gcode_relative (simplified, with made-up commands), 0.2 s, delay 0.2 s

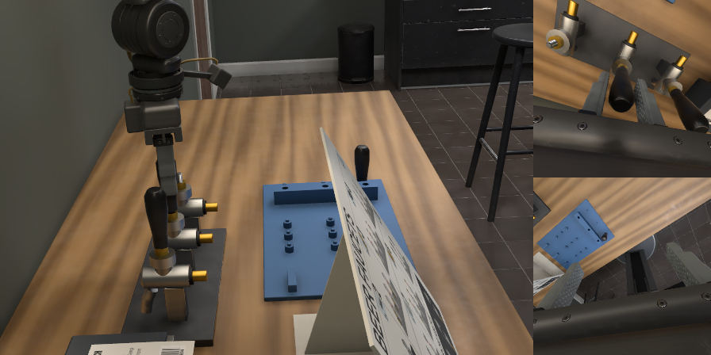R 457 20 511, 0 0 -100, 0 -100 0, 110. L 532 517 167, 0 0 -100, -52 85 0, 34. Camera 67 1291 552, 35 -85 -40, -93 -36 -5

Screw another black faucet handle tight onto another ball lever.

T2 G91 G1 X0.0 Y-0.1 Z-0.6 A0.1 B0.0 C22.7 S34.0
